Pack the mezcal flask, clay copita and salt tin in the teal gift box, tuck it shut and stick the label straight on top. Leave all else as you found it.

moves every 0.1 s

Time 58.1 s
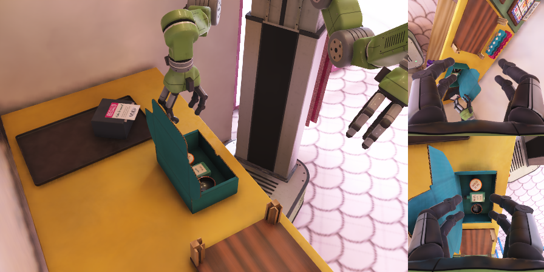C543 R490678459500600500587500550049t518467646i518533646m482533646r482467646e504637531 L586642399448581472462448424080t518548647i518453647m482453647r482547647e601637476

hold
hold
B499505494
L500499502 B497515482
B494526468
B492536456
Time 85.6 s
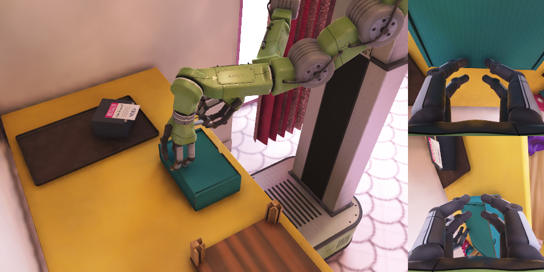C543 R504706484427566484565575512018t518483647i518517646m482517646r482483647e573649565 L483710442482598490551500414026t519521647i518479647m482479646r482521647e570638458

R460485518501512498500 L506482500t500496500i500502501m500502501r500497500
R450482519500514498500 L505465498502500496500t500495498i500507498m500505499r500494498
R449482516500513498500 L507456496505500491500t500487496i500519493m500516495r500483494
R448482514501512498500 L508458495506501489500t500499500i500503499m500502500r500498500
R448483513501512498500 L507467495506501490500t500498500i500504499m500504499r500497500
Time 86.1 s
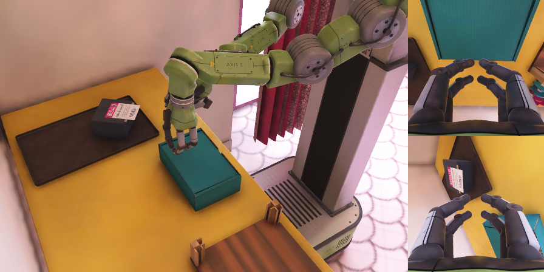C543 R477697493428569501569572497018t518483647i518517646m482517646r482483647e572650553 L487692441493600496550500413010t519514645i518488645m482487645r482512645e569634456

R456485511501511498500 L504481496t500505502i500494503m500495503r500506503
R467488508501508499500 Lm500497501
R483493505500505500500
L502498501500500499500
Li500499500r500501500
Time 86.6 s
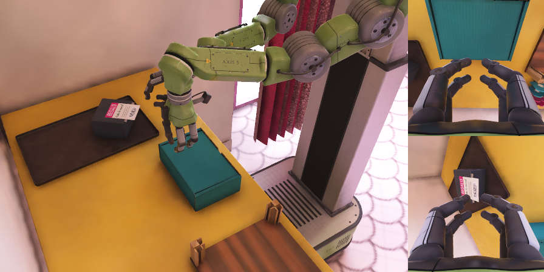C543 R465693496430571509570571490018t518483647i518517646m482517646r482483647e564649545 L488689440497600498550500413017t519517647i518484647m482483646r482516647e566631455

hold
hold
hold
L500500499
hold
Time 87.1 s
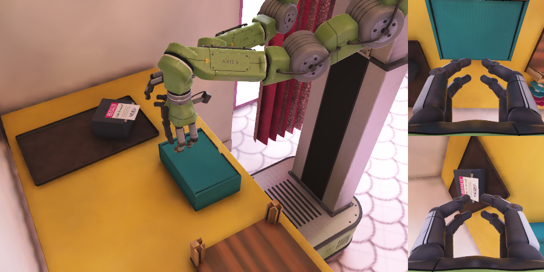C543 R465694496430570509570571490018t518483647i518517646m482517646r482483647e564649545 L488689440497600498550500413018t519517647i518483647m482483646r482517646e566630455

L501500500
hold
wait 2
R496509501501500505500
R490520503503500511500
R486529504503501516500
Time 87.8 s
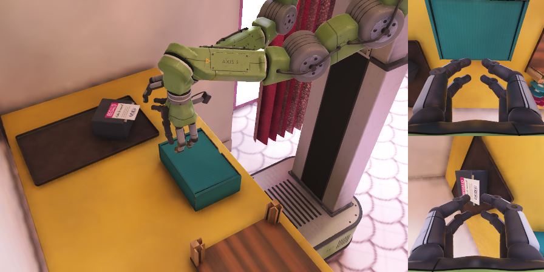C543 R462699497423563511562578492018t518483647i518517646m482517646r482483647e564650545 L488689440497600498550500413018t519517647i518483647m482483646r482517646e566630455

R484532503503501519500
R483531503503500519500
R482526503503499517500
R480517503501499512500
R481508502500499507500
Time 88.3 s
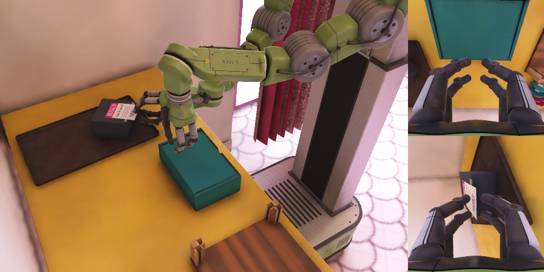C543 R451711498409539513539592495018t518483647i518517646m482517646r482483647e559653539 L488690440497600498550500413018t519517647i518483647m482483646r482517646e566630455

R488502502
hold
R501499501
Rt500504500i500498500m500498500r500503500
Rt500506500i500495500m500495500r500505500
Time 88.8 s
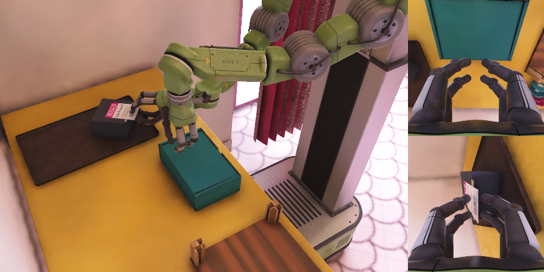C543 R449711499408538513538593495015t518485647i518516646m482516646r482485647e557653538 L488689440497600498550500413018t519517647i518483647m482483646r482517646e566630455

Rt500506500r500505500
Rt500506500i500495500m500495500r500505500
Rt500506500i500495500m500495500r500505500
Rt500506500i500495500m500495500r500505500
Ri500495500m500495500r500505500
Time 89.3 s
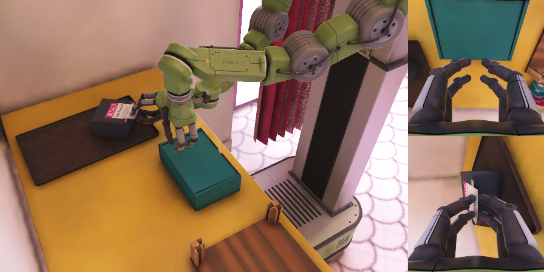C543 R449711499408538513538592495000t518493647i518509647m482509647r482492647e557653538 L488690440497600498550500413018t519517647i518483647m482483646r482517646e566630455

Rt500501500i500495500m500495500r500505500
Rt500507497i500492497m500492497r500508497
Rt500517490i500478487m500478487r500521487
Rt500526483i500467477m500467477r500533476
R500498500t500528482i500465475m500465475r500535474 L502499500
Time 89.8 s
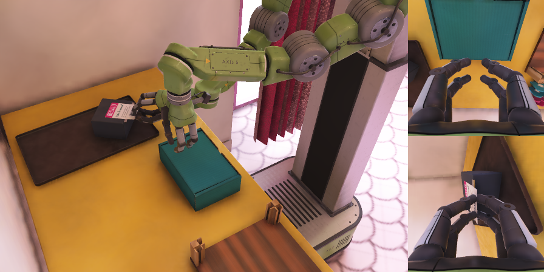C543 R448711499408538513537593495000t518496646i518506646m482506646r482495645e557653538 L488690440497600498550500413018t519517647i518483647m482483646r482517646e566630455

R498491501500500498500t500526483r500534476 L506499503500499500500
R495482501500500495500r500533477 L510498506
R492475501499500494500m500466476 L509498505
R491473501498500494500
R490473502499500494500 L501500501
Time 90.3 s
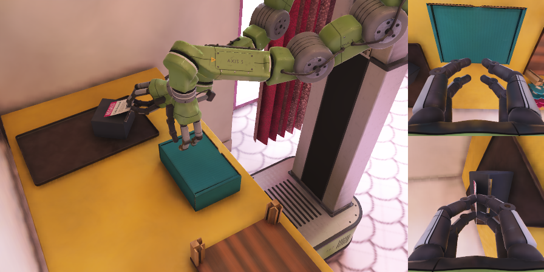C543 R445701499412546513546589494000t518496646i518506645m482505645r482495645e557652539 L490689442497600498551500414018t519517647i518483647m482483646r482517646e568632455

R492475501499500493500
R499476498499498494500
R510478494499496496500
R528483488500491498500
R543489482500487500500
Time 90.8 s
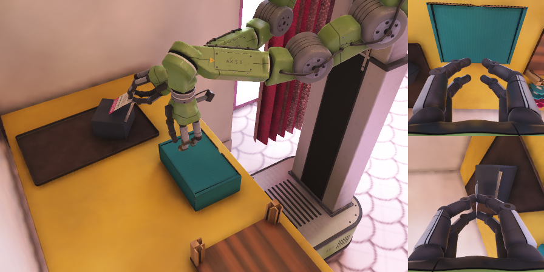C543 R451691496415553504553585498000t518496646i518506645m482505645r482495645e561650542 L490689442497600498551500414018t519517647i518483647m482483646r482517646e568632455

R551497480500485501500
R552502479500483501500
R552506479500482501500
R551508478499483501500
R550508477499483501500
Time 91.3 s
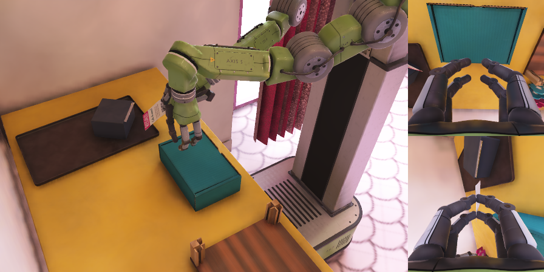C543 R478693484417552479550586513000t518496646i518506645m482505645r482495645e574650557 L490689442497600498551500414018t519517647i518483647m482483646r482517646e568632455

R550507474499483501500
R547507469500484501500
R542507463500487501500
R535507457499490500500
R530507453499492500500m500467477
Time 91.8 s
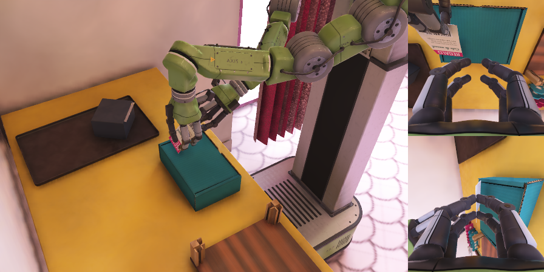C543 R499696465423550461545586523000t518496646i518506645m482505645r482495645e573650562 L490689442497600498551500414018t519517647i518483647m482483646r482517646e568632455

R526508455500494500500
R523511461500495500500
R515517477
R508521492
R504514500
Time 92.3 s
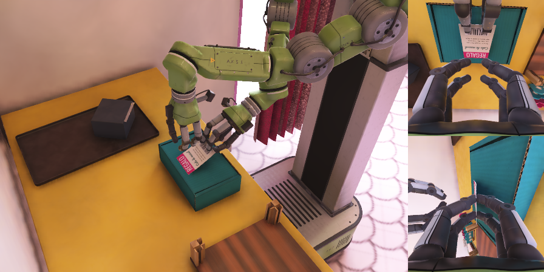C543 R507704452425550457543586526000t518496646i518506645m482505645r482495645e569652552 L490689442497600498551500414018t519517647i518483647m482483646r482517646e568632455

R502505501
hold
hold
R502499503499499500500
R503499505 L501502500500500501500t500501500i500498500m500499500r500502500
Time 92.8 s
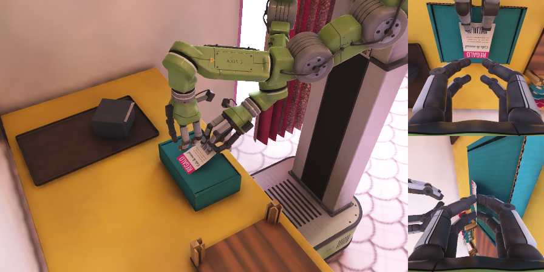C543 R508705453425550456543587525000t518496646i518506645m482505645r482495645e569652553 L490689442497600498551500414018t519517647i518483647m482483646r482517646e568632455

R503502505499499500500 L498513499
R503505503 L495527498499500502500t500501500
R502506502 L493535496m500499500
R502505501 L493538496499501503500
L496533498
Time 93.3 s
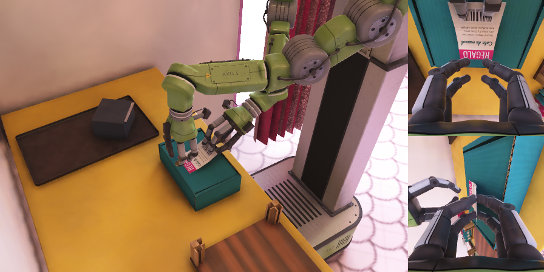C543 R508707454426550455543587525000t518496646i518506645m482505645r482495645e569652554 L487705440495600497550500413021t519518647i518481647m482482646r482519647e566633455

R502501500 L500526500
L502518501
L502513501
L502508501
hold
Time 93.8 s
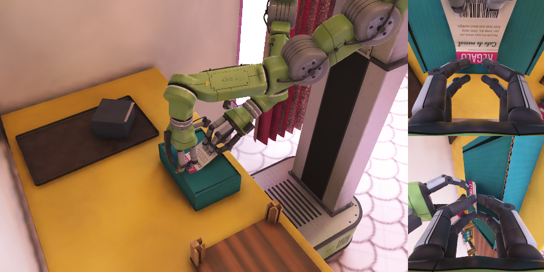C543 R509707454426550455543587525000t518496646i518505645m482505645r482495645e569652554 L487711440494600497550501413020t519518646i518482646m482482646r482519647e565634455

Lt499501501
hold
R501499501500500499500t500520489i500474484m500474485r500526484
R500498500t500507497i500490496m500490496r500510496 Li500499501
R499497500501500498500t500499500i500501500m500501500r500499500
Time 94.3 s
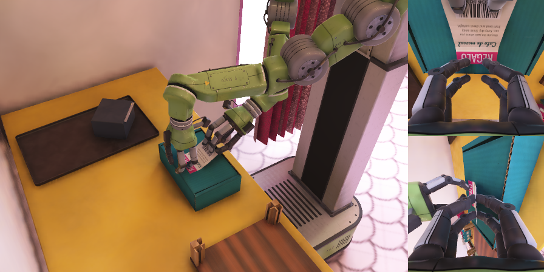C543 R509707454426550456544586526000t518495646i518506646m482506646r482495646e569652553 L487711440494600497550500413020t519518646i518482646m482482646r482519647e565633455

R498497499503500494500
R497498499505500491500t500499499i500501499m500502499r500499499 Li500499502
R497498498506500490500t500498499i500502499m500502499r500498499 Lt499501502
R496499498506500489500t500494500i500506500m500506500r500494500
R497499498506500489500t500490500i500511501m500511501r500491501 L503508500
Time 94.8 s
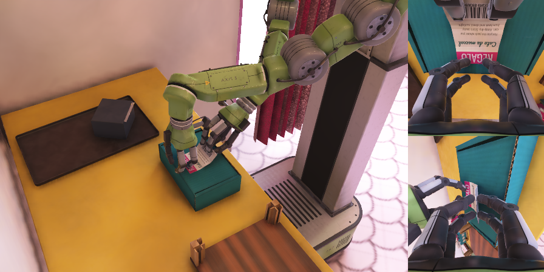C543 R507706453435566461557575533005t518489646i518511645m482510645r482490645e569651551 L487710440494600497550501413020t519518647i518482647m482482646r482519647e565633455

R498500499506500490500i500508501m500512501r500492501
R501500500505500492500t500496500i500504501m500510501e498502494 Lt498502501i500498501e503502500
R504501502503499494500m500507501
R507500504502500496500
R510500506502500497500r500499500
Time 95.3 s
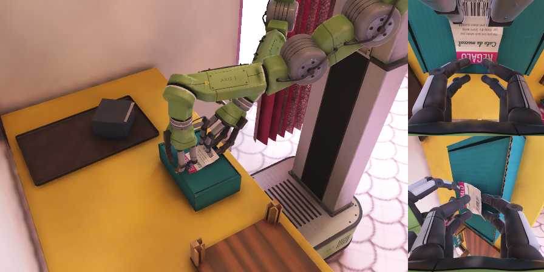C543 R509707454443575466565566538017t518483646i518517646m482520647r482484646e568651548 L487710440494600497550500413020t518518647i518482647m482482646r482519647e565633455

R513498507m500503500
R511496506501500499500m500497500
R506498504501500499500m500495500 Li500497501
Lt500503501
hold
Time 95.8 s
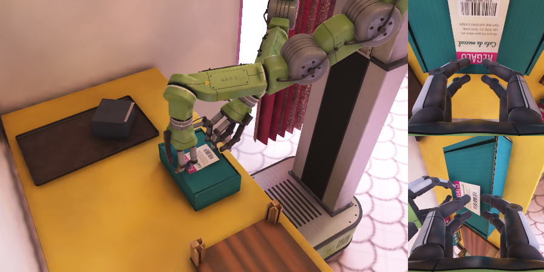C543 R513706456445576466566565539017t518483646i518517646m482518647r482483646e569651551 L487710440494600497550500413020t518518646i518482646m482482646r482519647e565633455

hold
Rm500499500
hold
R505497505 L503506500t500505501i500495502m500498500r500501500
R512491514 L503503500t500506501i500494502
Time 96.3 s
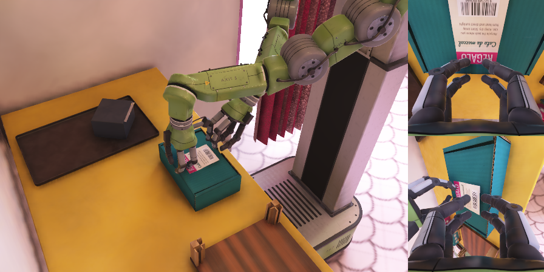C543 R514705458445576466566564539017t518483646i518517646m482517647r482483646e569651552 L487710440494600497550501413020t518518646i518482646m482481646r482519647e565633455

R517485527t500494500i500506500m500506500r500494500 L504499501m500499500
R516479538499500501500t500488500i500512500m500512500r500488500 L506495502t501505502r500501500e508508502
R512477545499501502500t500484500i500517500m500516500r500484500 L509493505t501503501i500495501e512509503
R506476548499501503500t500482500i500518500m500518500r500482500 L514495508t500498499i500500499e515510505
R502477549499501504500t500485500i500516500m500516500r500484500 L513502508t500496499i500503499e513507504
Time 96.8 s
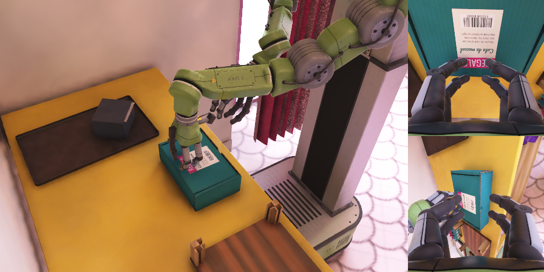C543 R519694479443575465564567537055t518464646i518535647m482535647r482465646e574646572 L491709443493600497550501413030t518523647i518477647m482480646r482520647e570637456

R500478548498501504500 L509511505e506505502
R500481543498501504500 L504512501e501502501
R500485534 L502507500e500501500
R500490522500500502500 L503503500500500499500i500501500e500501500
L505496501501500497500
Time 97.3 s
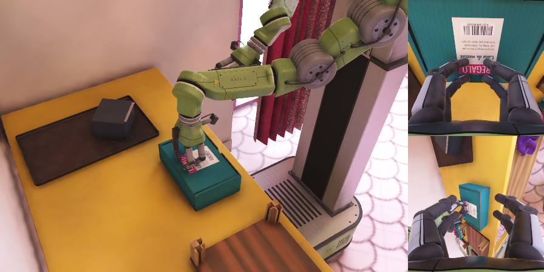C543 R519686497440571464561570536069t518457646i518543647m482543647r482458646e583636591 L492711444495600497550500413024t518520647i518480647m482480646r482520647e571638456

R499499501 L508492503503500495500
L511493505504500494500
L513501506504500494500
L508509504503500495500
L503511502
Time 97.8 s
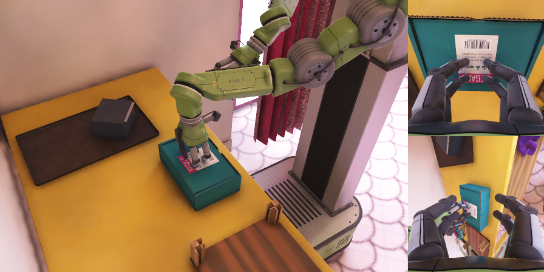C543 R519686496439571464561571536069t518457646i518543647m482543647r482458646e583636591 L496711446504600503550501413024t518520647i518480647m482481646r482520646e570637456

L501507501
L504507501499500502500
L505507501496500508500m500499501
L506507502495500509500r500500501
L505506502497500505500
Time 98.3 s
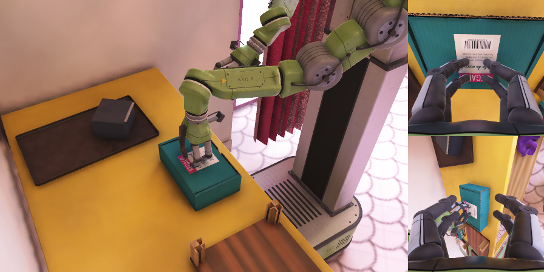C543 R519686496439571464561570536069t518457646i518543647m482543647r482458646e583636591 L497711446494600497550500413024t518520646i518480646m482480647r482520647e576640458

L505502502
R500500500 L506495502
L509492504
L513493507
L515502508
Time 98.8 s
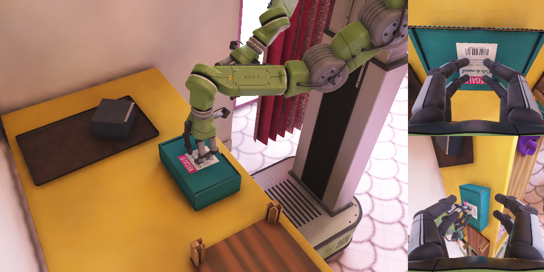C543 R519686496439571464561570536069t518457646i518543647m482543647r482458646e583636591 L501709449494600497550500413024t518520647i518480647m482480647r482520647e581642459

L510510505
L504512502
L501507500
L502506500
hold
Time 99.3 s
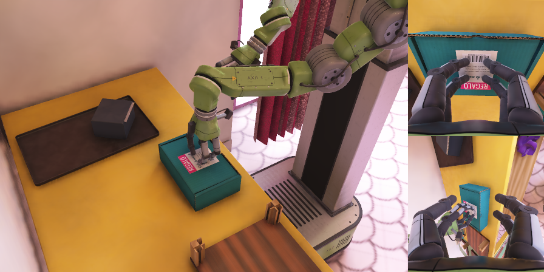C543 R519686497439571464561571536069t518457646i518543647m482543647r482458646e583636591 L502711450494600497550500413024t519520647i518481646m482480647r482520647e583643460

hold
Li500499501
hold
R494499501502498500500t500495500i500505500m500505500r500494500 L502498500t499506500i500492501m500494500r500506500
R482496505504494500500t500489500i500511500m500511500r500489500 L502484500501500499500t499513500i500485501m500489500r500511500
R470492509507490501500t500484500i500516500m500516500r500484500e539507468 L507468500501499499500t500518500i500478500m500484500r500516500
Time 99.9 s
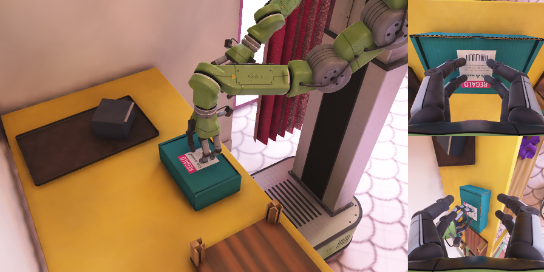C543 R514685498441573464559569542084t518450646i518550647m482550647r482450647e588636588 L503707450495600497550500413042t518529647i518471647m482473647r482527647e583643460

R462489512509487501500t500483500i500518500m500518500r500483500e535512452 L517459501500497500500t500517500i500482499m500482500r500518500
R460488512509485502500t500482500i500518500m500518499r500482500 L529461503499496501500e524503503
R461489511509485502500t500484500i500516500m500516499r500484500 L535464504499495502500t500505500
R463493511509486501500t500492500 L538470505498494502500i500499500
R462495511510486500500t500496500 L541469506498493502500
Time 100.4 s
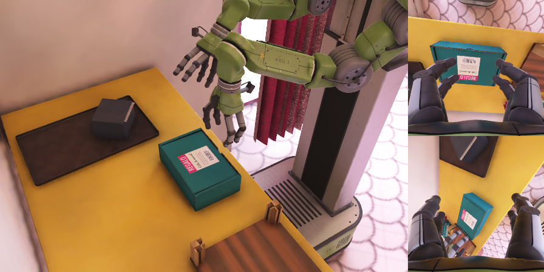C543 R493681504450577462544561565126t518427647i518574647m482574646r482426647e595643563 L519688452491599495558501418070t518543647i518457646m482458647r482542647e597644461

R462498512511486499500 L542468506498493502500
R464501511512488496500 L536473505498494502500
R466504509512489492500 L527480504498495501500
R468507508513490490500 L515489502
R469510508513491489500
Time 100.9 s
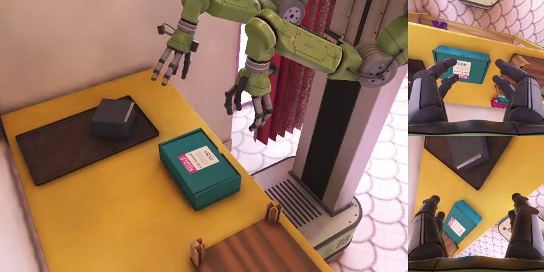C543 R475684509467589470534541585126t518425647i518574647m482574646r482426647e570647549 L533678454488599491564500423070t518543647i518457646m482457647r482543647e612642463

R470512507513491489500
R471512507513490490500
R473512507513490490500
R473512507512491490500
R473512507512491490500
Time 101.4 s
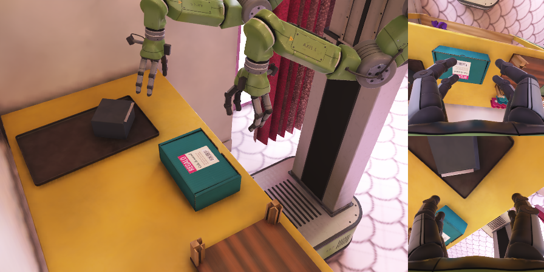C543 R460691513489599487523515596126t518425647i518574647m482574646r482426647e543642542 L532678453489599491564500423070t518543647i518457646m482457647r482543647e612642463

R474512507512491491500
R479509506510492493500
R485506504507495495500
R493503502504497498500
hold
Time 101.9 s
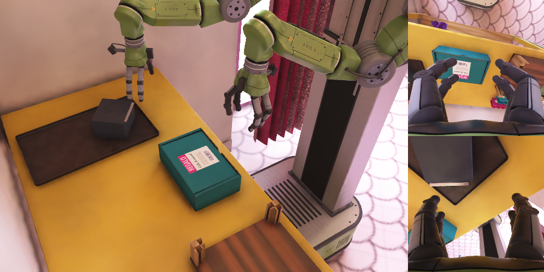C543 R452695515501600500513500599126t518425647i518574647m482574646r482426647e526634537 L532678453489599491564500423070t518543647i518457646m482457647r482543647e612642463

hold
hold
hold
hold
B504500500
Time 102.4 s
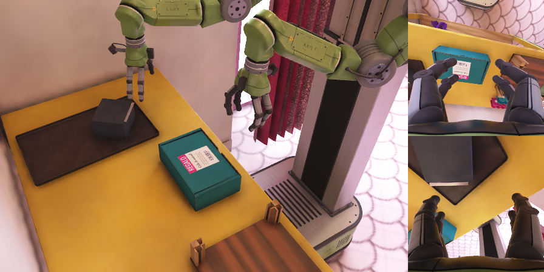C543 R452695515500600500513500599126t518425647i518574647m482574646r482426647e526635537 L532678453489599491564500423070t518543647i518457646m482457647r482543647e612642463

B514500500
B527500500
B538500500
B544500500
B544500500
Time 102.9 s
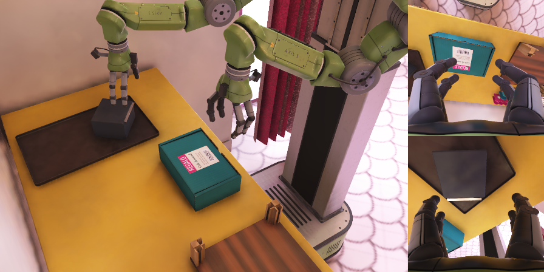C543 R437695507500600500513500599126t518425647i518574647m482574646r482426647e514635529 L518678445489599491564500423070t518543647i518457646m482457647r482543647e599642456

B540500499
B530500499
L507497503500500501500 B517500500
hold
hold
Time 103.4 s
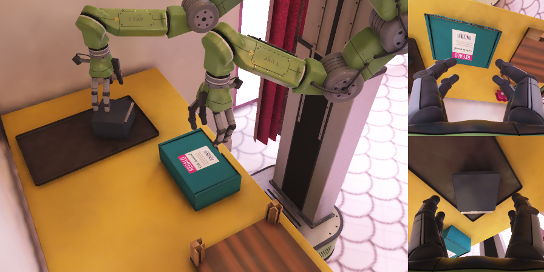C543 R428695501500600500514500599126t518425647i518574647m482574646r482426647e503635523 L508678439489599491564500423070t518543647i518457646m482457647r482543647e589642449

hold
hold
hold
hold
L500500500
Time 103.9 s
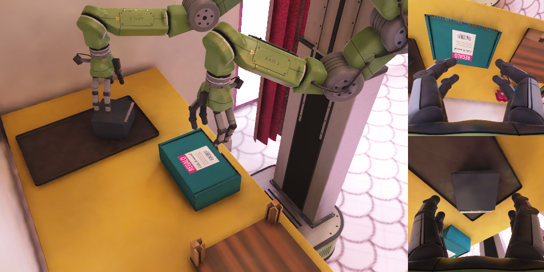C543 R428696501500600500513500599126t518425647i518574647m482574646r482426647e502635523 L508678439489599491564500423070t518543647i518457646m482457647r482543647e588642449

hold
hold
hold
R501515500
R501530499
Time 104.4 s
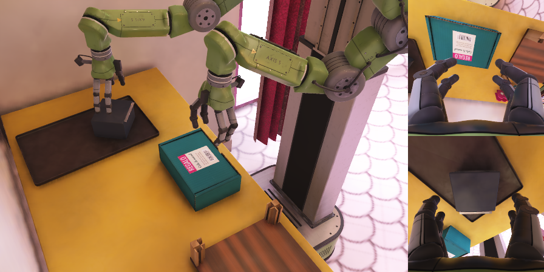C543 R429699502500600500514500599126t518425647i518574647m482574646r482426647e502635523 L509678440489599491564500423070t518543647i518457646m482457647r482543647e588642449

R501534498500501500500
R501529499
R501525500
R502521501
R502511500
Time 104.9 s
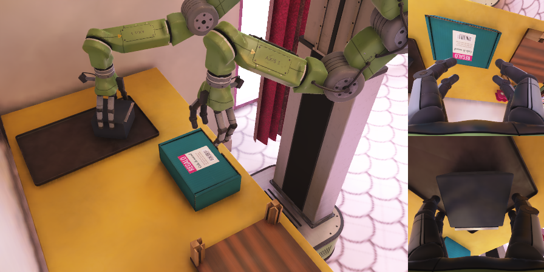C543 R428713501500600500515500599126t518425647i518574647m482574646r482426647e501638522 L508678440489599491564500423070t518543647i518457646m482457647r482543647e588642449

hold
R501500500
Rt500503500i500497500m500496500r500503500
Rt500509500i500491500m500491500r500508500
Rt500512500i500489500m500488500r500511500
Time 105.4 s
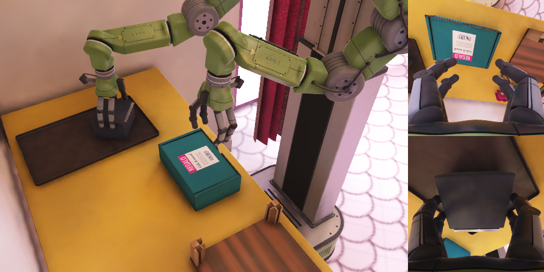C543 R428714501500600500515500599120t518432647i518568647m482568647r482432647e502638523 L508678440489599491564500423070t518543647i518457646m482457647r482543647e588642449

Rt500510500i500491499m500495500r500509499
Rt500499500i500501500r500501500
Rt500509503i500483504m500480504r500517504
Rt500522504i500463504m500461503r500536504
Rt500533503i500450500m500449499r500550500
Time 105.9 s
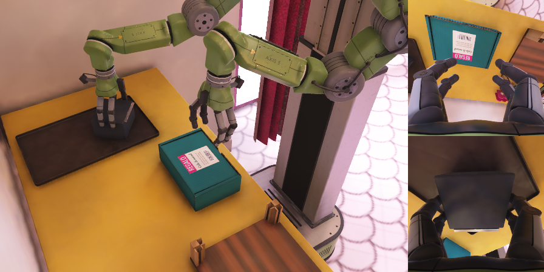C543 R428714501500600500514500599114t518434647i518564648m482564647r482434647e502638523 L509678440489599491564500423070t518543647i518457646m482457647r482543647e588642449

Ri500452500m500451499
hold
Ri500453499
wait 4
R502499500
hold
hold
R502491500
R501484500500502500500
R499483499500509501500
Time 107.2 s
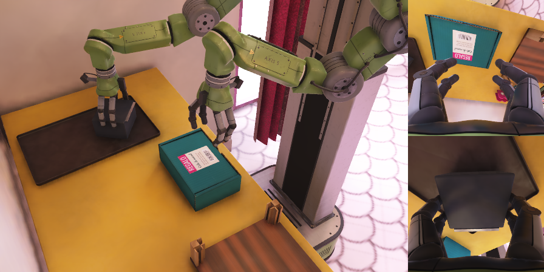C543 R429713502501600500517500599114t518434647i518564648m482564647r482435647e503639523 L508678440489599491564500423070t518543647i518457646m482457647r482543647e588642449

R496483497500515501500
R496485496500518501500
R497481496500519501500
R497482497500519501500
R497487497500519501500
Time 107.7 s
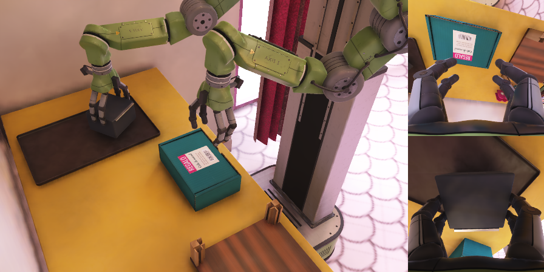C543 R427709500501600500549500587114t518434647i518564648m482564647r482435647e501637522 L508678440489599491564500423070t518543647i518457646m482457647r482543647e588642449

R498491498500519501500
R498491497500519501500
R498490497500519501500
R499490497500519501500
R499490497500519501500
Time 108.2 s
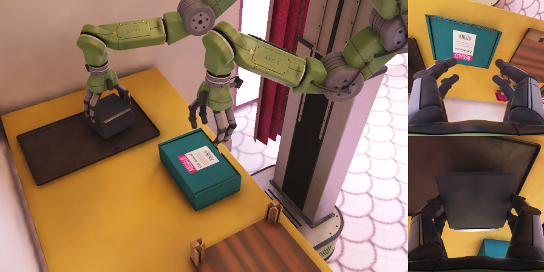C543 R425708499500600500576500565114t518434647i518564648m482564647r482435647e500637521 L508678440489599491564500423070t518543647i518457646m482457647r482543647e588642449

R499491497500519501500
R499492498501518501500
R499492498501518501500
R498491497500519501500
R499491497500519500500
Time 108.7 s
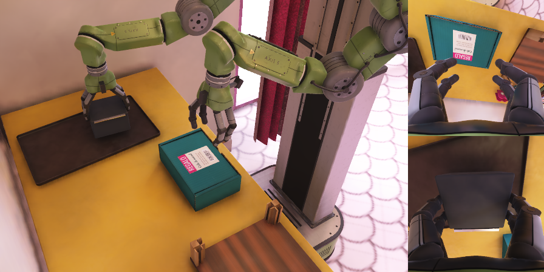C543 R424708498500600500594500534114t518434647i518564648m482564647r482435647e498636521 L508678440489599491564500423070t518543647i518457646m482457647r482543647e588642449

R499491497500519500500
R499492497500519501500
R499492497500519501500
R499492498500519500500
R499491498500519500500
